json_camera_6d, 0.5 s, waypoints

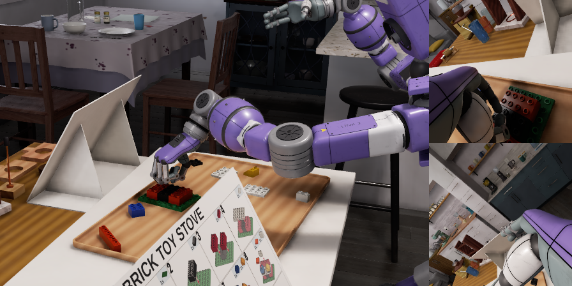R 200 -356 1817, -54 45 -71, -82 -10 56, 96, tips 15 -12 123, 21 106 124, 4 106 125, -13 107 122. L -111 106 1600, -2 94 33, 89 -13 44, 0, tips 18 -38 106, 19 -56 108, 6 -43 74, -10 -40 66. Base. Camera 680, 3 -94 -33
{"right": {"position": [0.200, -0.356, 1.817], "rotation": [-0.186, -0.886, -0.424, -0.823, -0.095, 0.560], "gripper": 0.096, "thumb": [0.015, -0.012, 0.123], "index": [0.021, 0.106, 0.124], "middle": [0.004, 0.106, 0.125], "ring": [-0.013, 0.107, 0.122]}, "left": {"position": [-0.111, 0.106, 1.600], "rotation": [-0.462, -0.304, 0.833, 0.886, -0.132, 0.444], "gripper": 0.000, "thumb": [0.018, -0.038, 0.106], "index": [0.019, -0.056, 0.108], "middle": [0.006, -0.043, 0.074], "ring": [-0.010, -0.040, 0.066]}, "base": [0.000, 0.000, 0.000]}

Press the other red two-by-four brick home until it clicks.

{"right": {"position": [0.200, -0.356, 1.818], "rotation": [-0.186, -0.886, -0.424, -0.823, -0.095, 0.560], "gripper": 0.096, "thumb": [0.015, -0.012, 0.123], "index": [0.021, 0.106, 0.124], "middle": [0.004, 0.106, 0.125], "ring": [-0.013, 0.107, 0.122]}, "left": {"position": [-0.097, 0.109, 1.595], "rotation": [-0.744, -0.235, 0.625, 0.668, -0.236, 0.706], "gripper": 0.000, "thumb": [0.018, -0.038, 0.106], "index": [0.019, -0.056, 0.107], "middle": [0.006, -0.043, 0.074], "ring": [-0.010, -0.040, 0.066]}, "base": [0.000, 0.000, 0.000]}
